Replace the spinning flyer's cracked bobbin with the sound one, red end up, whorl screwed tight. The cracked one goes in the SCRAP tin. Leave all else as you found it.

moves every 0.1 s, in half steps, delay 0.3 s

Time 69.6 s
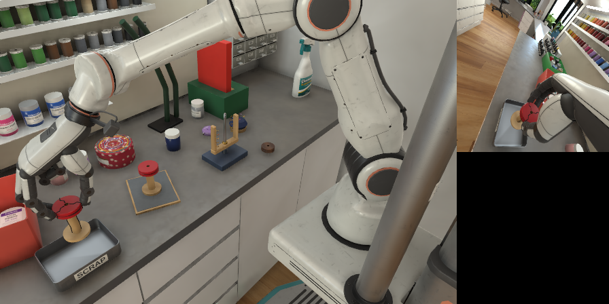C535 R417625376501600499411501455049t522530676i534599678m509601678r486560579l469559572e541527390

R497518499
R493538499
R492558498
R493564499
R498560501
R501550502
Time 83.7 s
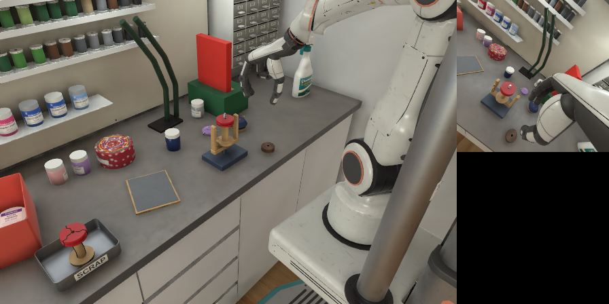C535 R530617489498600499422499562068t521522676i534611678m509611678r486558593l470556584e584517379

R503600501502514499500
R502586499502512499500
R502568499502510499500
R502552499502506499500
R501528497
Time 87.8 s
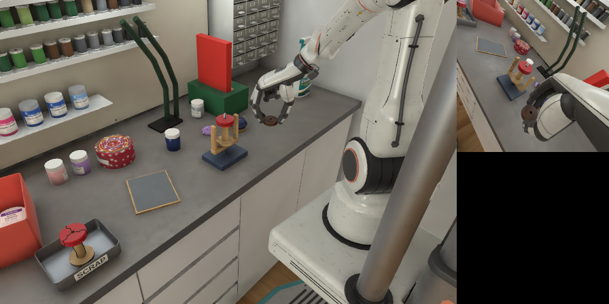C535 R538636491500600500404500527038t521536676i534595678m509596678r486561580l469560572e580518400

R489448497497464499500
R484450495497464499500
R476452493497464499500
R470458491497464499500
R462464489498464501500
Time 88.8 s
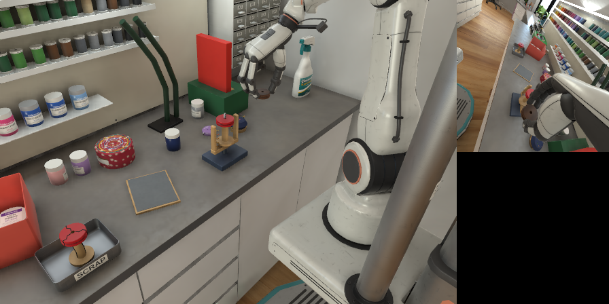C535 R527610488501600500410501457038t521536676i534595678m509596678r486561580l469560572e576520411

R443498483498466501500
R443498483500466500500
R446498484500468500500
R450498484498472501500
R458500486498476501500
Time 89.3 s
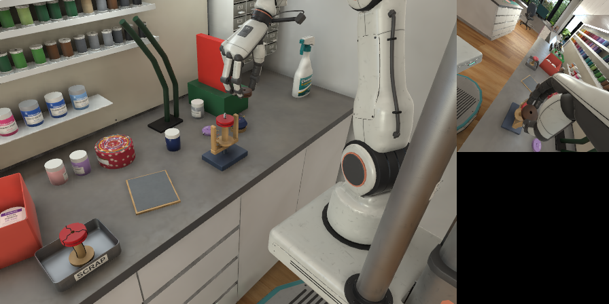C535 R513608485501600500427500432038t521536676i534595678m509596678r486561580l469560572e570523417

R466498489500482500500
R483498493500490500500
hold
hold
hold
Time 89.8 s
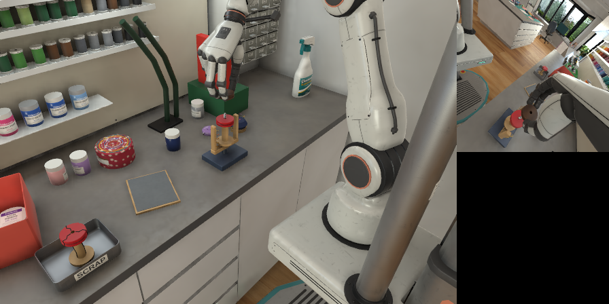C535 R499608481502600500448501415038t521536676i534595678m509596678r486561580l469560572e561527423

R503516496
R505534493
R504544495
R504544498
R502538499
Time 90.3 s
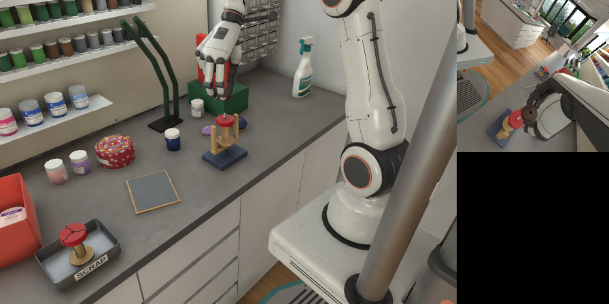C535 R500611481502600500448501415038t521536676i534595678m509596678r486561580l469560572e561527424

R501526497
R502520499501500502500
R504516498
R504510498
hold
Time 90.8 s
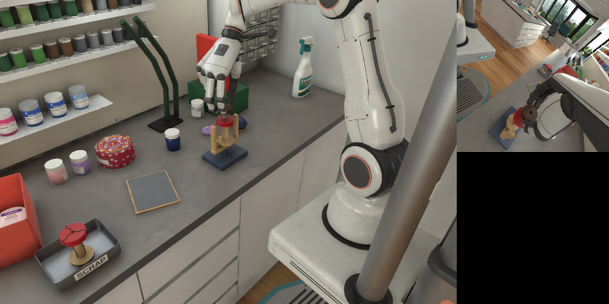C535 R500621480502600499448501415038t521536676i534595678m509596678r486561580l469560572e560528425

hold
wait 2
R502502499
R502506499
R502506499
R501504497500508500500
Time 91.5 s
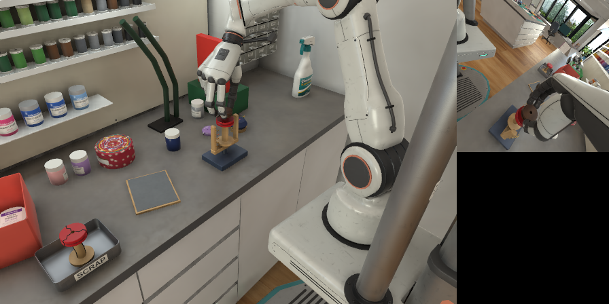C535 R500623480501600500448500415038t521536676i534595678m509596678r486561580l469560572e560528425

R502504499500544500500
R502504499500582500500
R504504498501600502500
R504504498503604501500
R504502498503598501500
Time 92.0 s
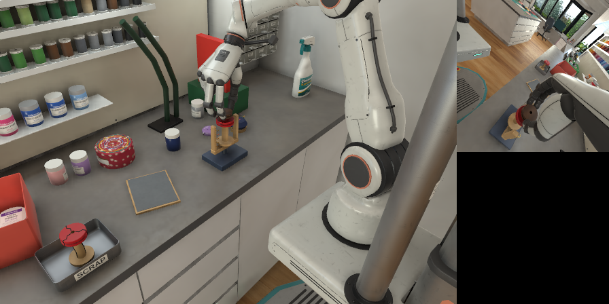C535 R500624480502600499436500423038t521536676i535594677m509596677r486561580l469560572e562527424

R504502498504590503500
R504502498504578503500
R504502498503562501500
R502502499503552501500
R504504498503550501500
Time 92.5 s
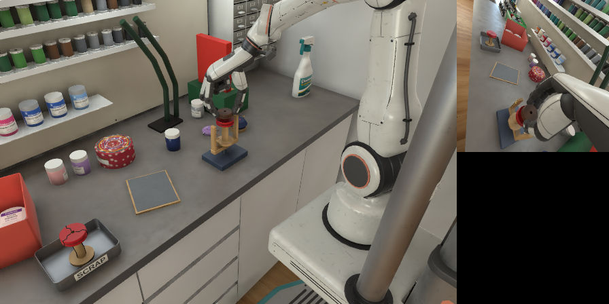C535 R500624480501600498401501511038t520536676i535594677m509596677r486561580l469560572e576518397

R504504498502548499500
R504504498502540499500
R504504498502534499500
R504504498502532499500
R504504498502534499500
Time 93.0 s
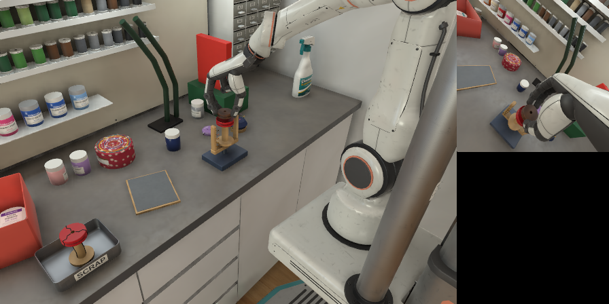C535 R500624480499600498415501553038t520536676i535594677m509596677r486561580l469560572e581517389

R504504498499534498500t505528492i497486496
R504504498499532498500
R504504498500534500500
R503504496500534500500
R503504496499534498500
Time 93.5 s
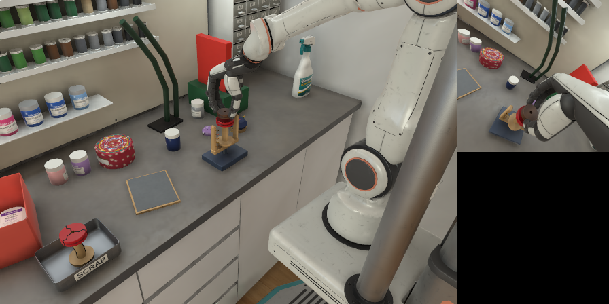C535 R500624480499600498439501579038t521536676i535594677m509596678r486561580l469560572e584517385

R502504499501536497500
R502504499501536497500
R503502496499538498500
R504504498499552498500
R502504499500570500500
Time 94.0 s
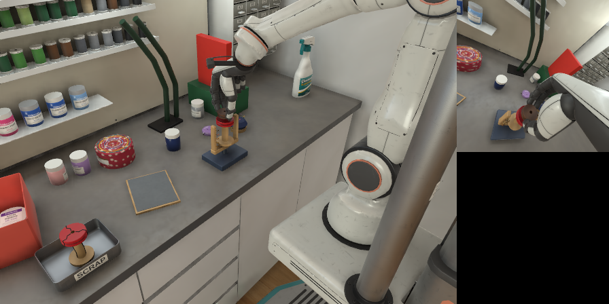C535 R500624480499600499468500595038t521536676i534595678m509596678r486561580l469560572e584517386

R501504497500584500500
R501504497499592498500
R501504497496598497500
R502504499497602499500
R501504497497604499500
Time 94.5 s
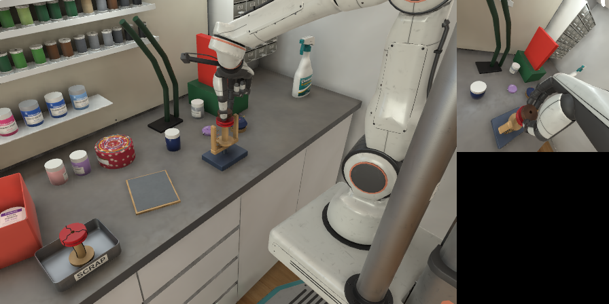C535 R500624480497600501529500596038t522536676i534595678m509596678r486561580l469560572e572518394

R501504497496606497500
R501504497497606499500
R501504497497606499500
R502504499496606500500
R502504499496606502500t502528492i497485496
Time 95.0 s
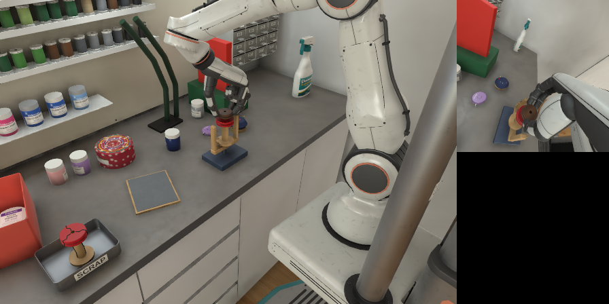C535 R500624480499600502595500530038t522536676i534595678m509596678r486561580l469560572e549526411

R504504498497604504500
R503504496497604504500
R501504497496592502500
R501504497496552502500
hold
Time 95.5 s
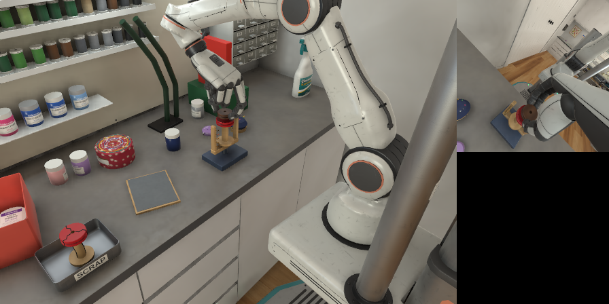C535 R500624480501600502583501444038t522536676i534595678m509595677r486561580l469560572e542535425

hold
Rt501525494i498487497m500488496
R501504497500500500500t500512498i499494499m500494499
Rt500499500i500501500m500501500
R501504497500494500500
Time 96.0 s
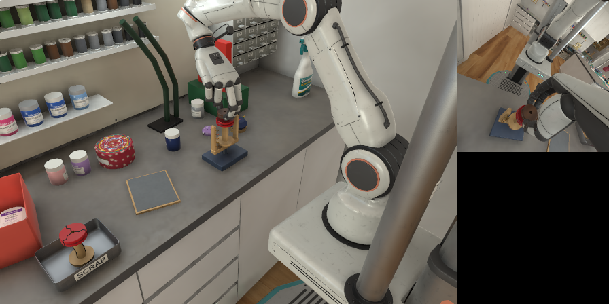C535 R500624480501600501552500415038t522536676i534594677m509595677r486561580l469560572e544537430

R501504497500456500500t500499500i500502500m500502500
R501502497500416500500t500499500i500502500m500502500
R501498497500398500500t500497500i500503500m500504500
R504496498502394499500t500495500i499507500m500506500r500499502l501498505
R504496498502396499500t500496500i499506500r500497509l500498504
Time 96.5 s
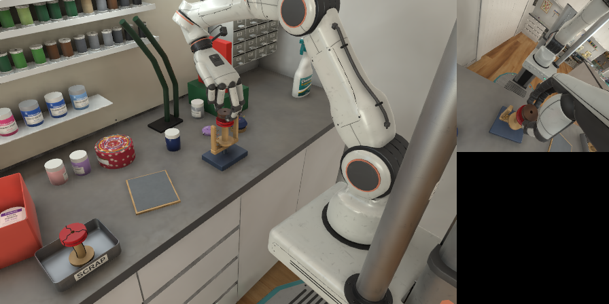C535 R500625480500600501576500435044t522533676i534598678m509598678r486561580l469560572e542536427

R502496499502394499500t499498500r500498506l501497508
R502496499502394499500l500499505
R502494499502396499500r500500503l500501504
R502494499502396499500l501500502
R502496499503396501500r500500503l501500502
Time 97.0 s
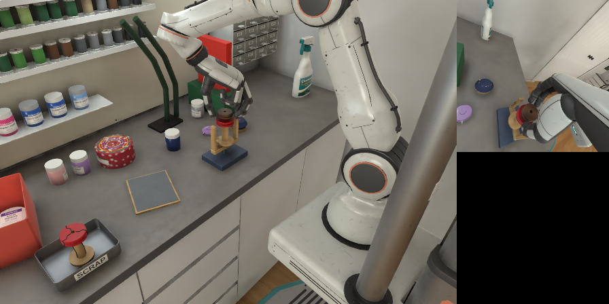C535 R500625480499600500598501520055t521528676i533604678m509604678r486558587l469556579e547528413

R504496498503396501500r500500503
R504496498503400501500r500500503l500499502
R504496498501412502500r500500503
R504496498502420504500r500499502l501499501
R502496499502428504500l501500501
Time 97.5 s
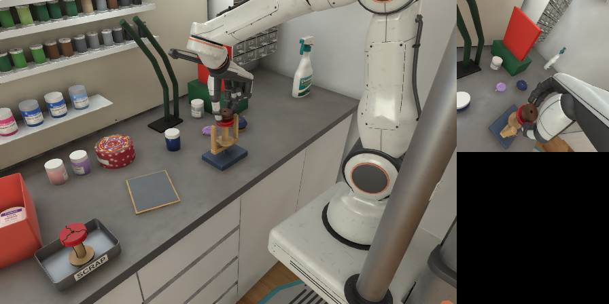C535 R500625480500600499528501596055t521528676i533604678m509604678r486558592l469556583e573518394

R503496501502444504500
R503496501501460502500
R503496501501466502500
R503496501501466502500
R503498501501466502500
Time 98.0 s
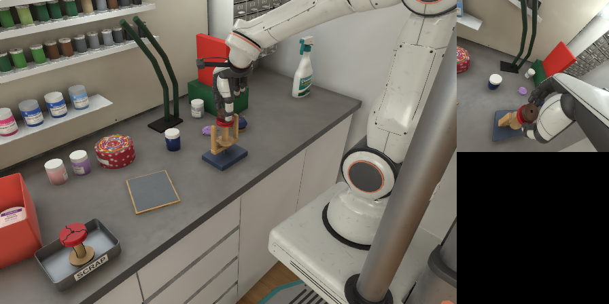C535 R500625480500600499469501595055t521528676i533604678m509604678r486557594l470556585e583517386

R503498501499466503500
R503498501499466503500
R501498502501468502500
R501498502500470500500
R501498502498468501500
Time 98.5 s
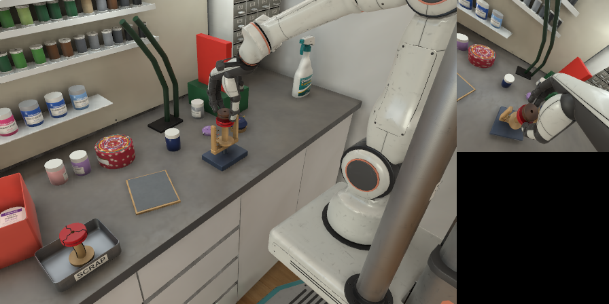C535 R500625480500600499439501580055t521528676i533604678m509604678r486557594l470556585e584517385

R503498501498468501500
R502500499499468503500
R502498499499462503500
R503500501500456500500
R501500502500452500500
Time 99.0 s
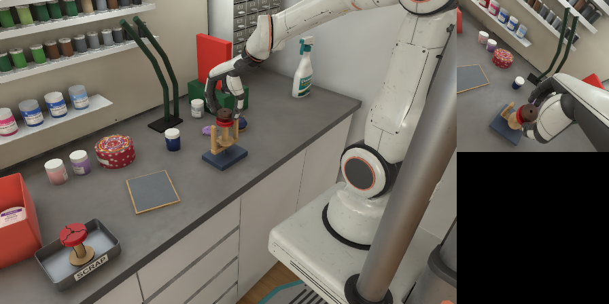C535 R500625480500600499420501560055t521528676i533604678m509604678r486557594l470556585e582517387

R500500500498450501500
R502500499498442501500
R502500499499430498500
R503500501499418498500
R503502501497408499500
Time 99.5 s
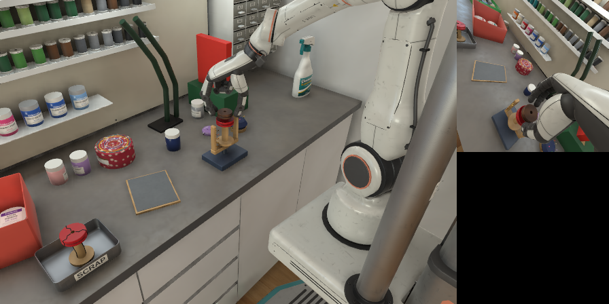C535 R500625480500600500401500514055t521528676i533604678m509604678r486557594l470556585e577518397

R503502501496400497500
R502502499496396497500
R502502499498402496500
R502502499497442495500
R502500499497480495500
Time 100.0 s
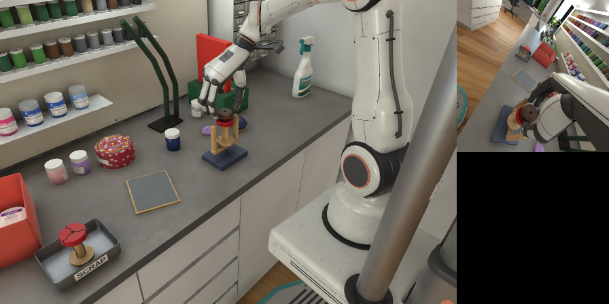C535 R500624480500600501421500439055t521528676i533604678m509604678r486557594l470556585e568522415

hold
hold
hold
hold
R503498496
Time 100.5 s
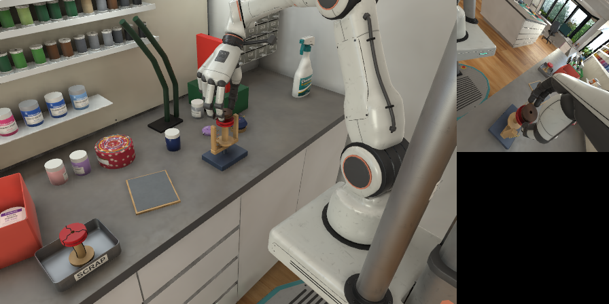C535 R500625480501600500448501415055t521528676i533604678m509604678r486557594l470556585e560528426

hold
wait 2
Rt500505500i500495500m500495500
Rt500511500i500490500m500490500
Rt500504500i500499500m500499500
Rt501512498i500496499m500496499r500501497l500500497
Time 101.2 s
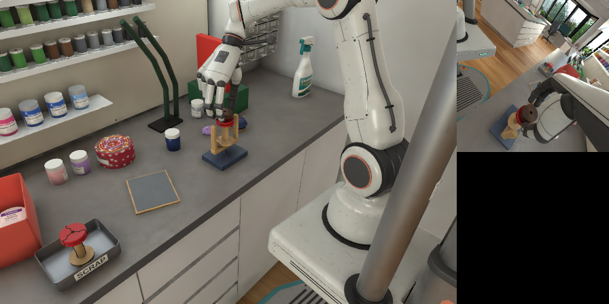C535 R500625480501600500448501415055t521528676i533604678m509604678r486557594l470556585e560528426

Rt502522495i499493498m500492497r500500496l501500496
R501498497500506500500t503528492i499488497m500488496r500500496
R503498496498544501500r500500496l501501496
R502498495499584503500t503529492i499488498m500486496r500500496
R502498495501602502500t503528492r500500496l501501497
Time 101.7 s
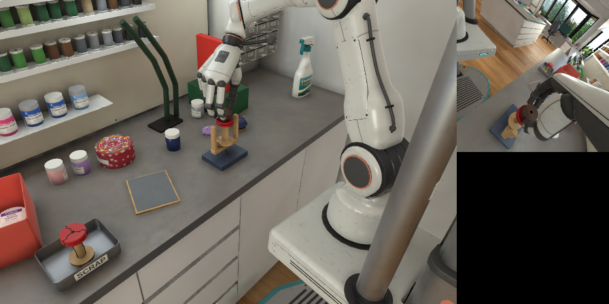C535 R500625480502600500446501416039t521537676i533596677m509597677r486557590l470556581e560528426

R500498496501604502500i498488497r499501496l500501497
R501498497501596502500r499501496l500501497
R503498496504590503500
R503498496504578503500r500501497l500501497
R501498497503562501500
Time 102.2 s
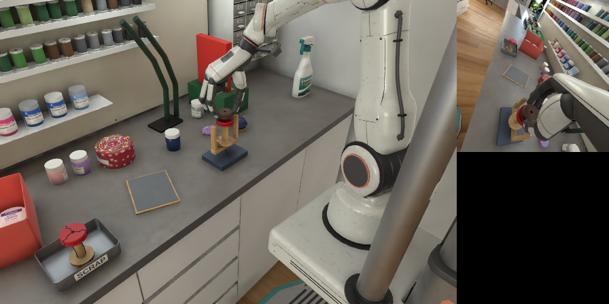C535 R500625480501600497401501487038t520537676i534595677m509597677r486558584l470558576e573519406

R501498497503552501500
R503498496503550501500t505528492m499486495r500502498l500501499
R503498496502548499500
R501498497502542499500
R501498497502536499500
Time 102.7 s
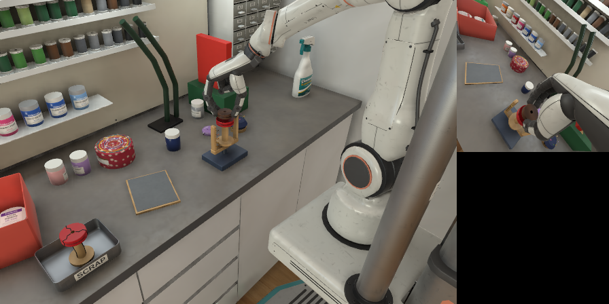C535 R500625480500600498411501545038t520537676i534596677m509597678r486559580l469559573e580517390

R502498499502532499500
R502498499502532499500
R501498497500532500500
R501498497500532500500
R502498499500534500500
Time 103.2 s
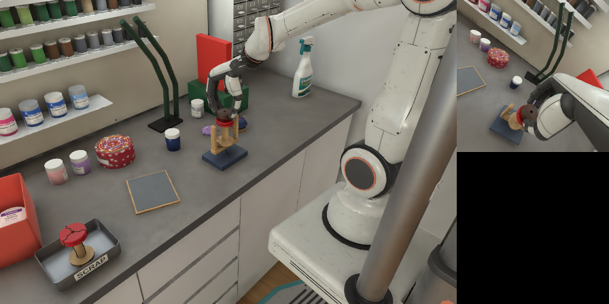C535 R500625480500600498429501571038t522537676i534596677m508597678r486560580l469560572e583517386

R502498499502536499500
R501498497502534499500
R501498497500534500500
R502498499500536500500
R502498499499538498500
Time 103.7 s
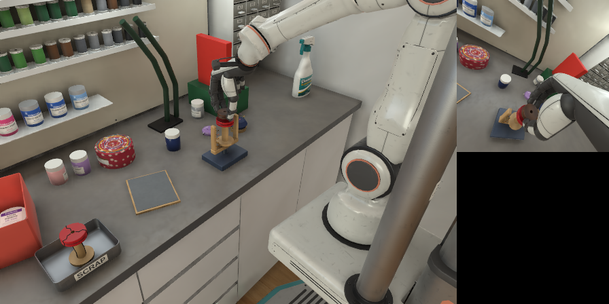C535 R500625480499600499455500589038t522538676i534597677m508597678r486560580l469560572e584517385

R502498499499552498500
R502498499500570500500
R501498497502584499500t501527492i498486497r499501500
R502498499499592498500
R502498499499598498500
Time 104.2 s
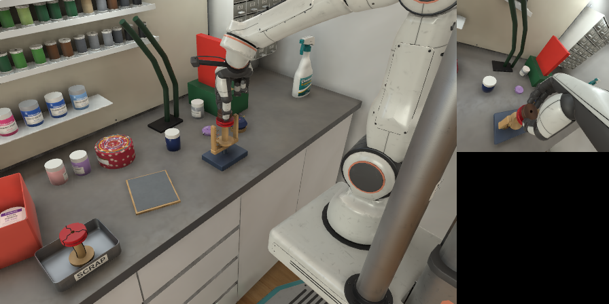C535 R500625480498600499504501600038t523538676i534597677m508597678r486560579l469560572e579517389

R502498499499600498500
R502498499497604499500
R502500499496604500500
R504500498496604500500
R504500498497604499500
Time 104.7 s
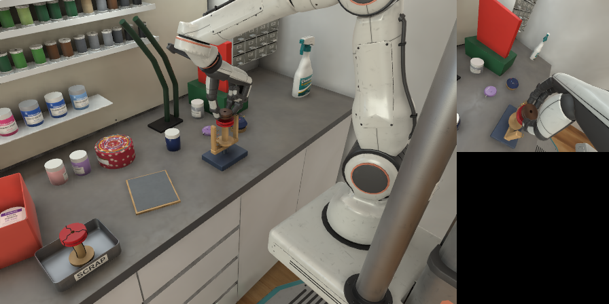C535 R500625480498600502577500564038t523538676i534597678m508597678r485561580l469560572e562520400

R504500498496604500500
R505500497496602502500
R505500497496604502500t500527492m500487495
R504500495496602502500
R504500495497590504500
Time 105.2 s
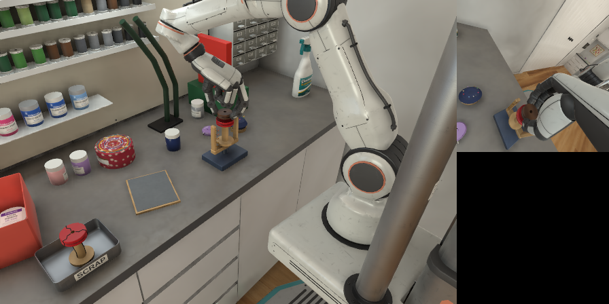C535 R500625481501600502592500461038t522537676i534596678m508596677r485561580l469560572e542534422

R504498495497552504500
hold
hold
Rt501526493i498490497m500489496
Rt500512498i499495499m500495499
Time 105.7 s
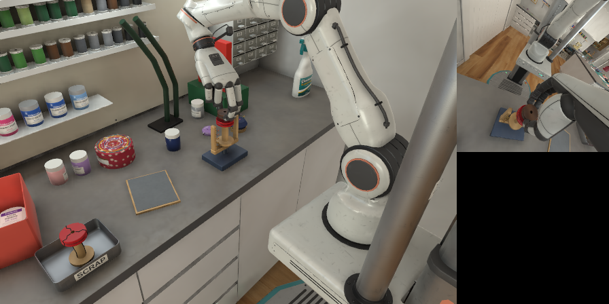C535 R500625481502600501551500414038t521536676i534595678m508596677r485561580l469560572e544537430

Rt500499500i500501500m500501500
R502500495500492500500
R502500495500454500500t500499500i500502500m500502500
R503500496500414500500t500499500i500502500m500503500
R503498496500396500500t499498500i500504500m500504500
R504498498502394499500t499496499i500506500m500505500r500499502l501497504
R504496498502392499500m500504500r500497509l500498504
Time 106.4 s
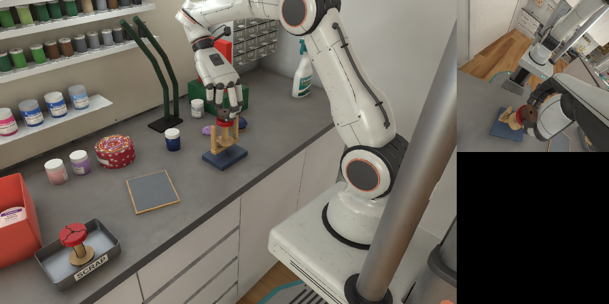C535 R500625480501600501563500422043t522533677i534597678m508597677r485561580l469560572e543537429

R502496499502394499500t500498500r500498506l500499506
R502496499502392499500m501501500r500499504l501499503
R504496498502392499500r500500503l502497505
R504496498502394499500l502498505
R504496498502394499500r500500503l501499505
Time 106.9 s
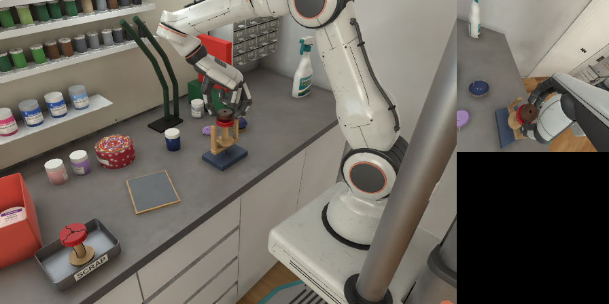C535 R500625480499600501600501509054t521529676i534603678m508603677r486558587l468558577e547528413

R504496498503396501500r500500503
R504496498503400501500r500500503
R503498496503406501500
R503498496501418502500r500499502
R503498496501426502500
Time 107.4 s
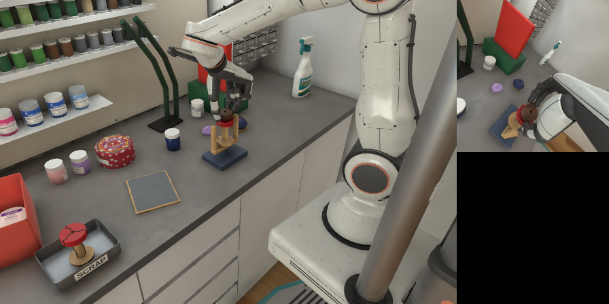C535 R500625480499600499538501592054t521529677i534604678m509604677r486558592l470555584e573518394

R504496498502442504500
R504496498502458504500
R502498499501464502500
R502500499503464501500
R504500498501464502500
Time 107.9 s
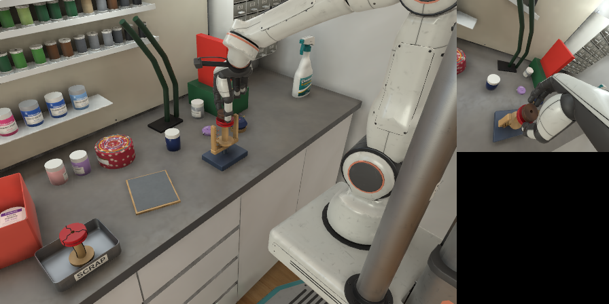C535 R500625480500600498473502596054t521529677i534604678m509604677r486557594l470555584e583517386

R504498500501466502500
R503496501501466502500
R501498502501466502500
R501498502501466502500
R502500499500468500500
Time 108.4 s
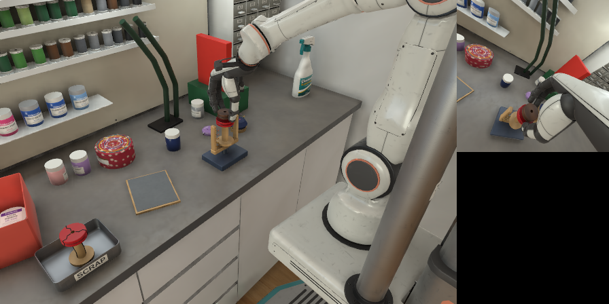C535 R500625480500600499443501582054t521529677i534604678m509604677r486557594l470555584e584517385

R502500499498468501500
R502500499498468501500
R503498501501462502500
R503498501500456500500
R501500502498452501500
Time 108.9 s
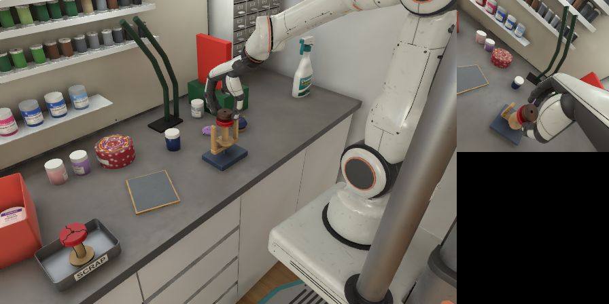C535 R500625480500600499422501562054t521529677i534604678m509604677r486557594l470555584e582517387

R500500500498450501500
R502500499498442501500
R503500501500430500500
R503502501499418498500
R503502501499408498500
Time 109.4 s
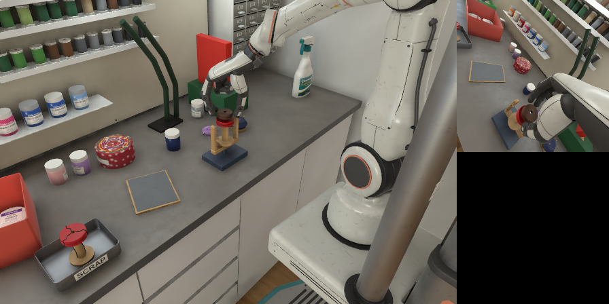C535 R500625480500600499403500525054t521529677i534604678m509604677r486557594l470555584e578517395

R502502499497400499500
R504502498496396497500
R502502499497404495500
R502502499497440495500
hold
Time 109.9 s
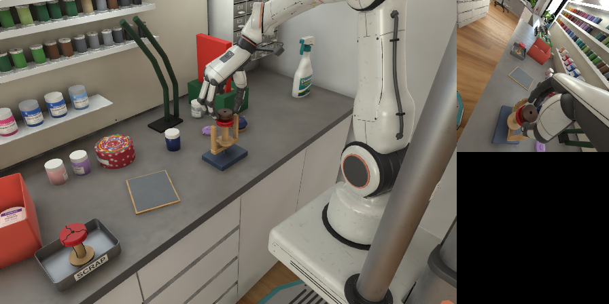C535 R500625480499600501415500447054t521529677i534604678m509604677r486557594l470555584e568522415

hold
R502498499499500498500
hold
hold
R504500498t500503500i500498500m500498500
